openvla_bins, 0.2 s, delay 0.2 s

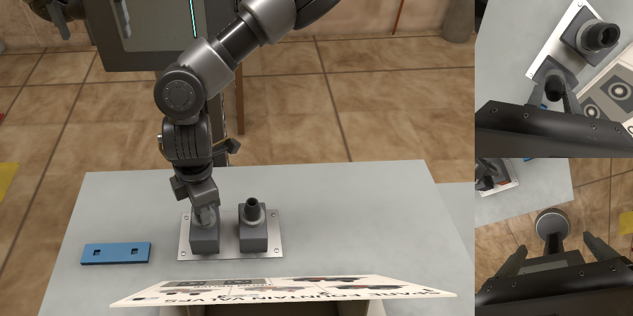R -276 -246 737, 4 68 73, -100 2 4, 110. L -70 107 762, 4 68 73, 42 65 -63, 33. Base. Camera 1581, -4 -68 -73

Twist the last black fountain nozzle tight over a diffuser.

128 128 128 128 128 128 255 128 128 128 128 127 127 109 128 128 128
